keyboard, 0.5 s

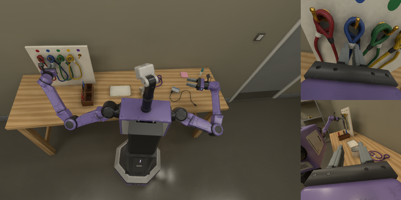R 412 977 884, -98 6 21, 21 0 98, 42. L -650 989 962, -15 20 97, 99 0 15, 16. Base. Camera 1283, 9 82 57, 99 -11 0

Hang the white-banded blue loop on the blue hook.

L> d10 r1 s11 k1 l1 z32
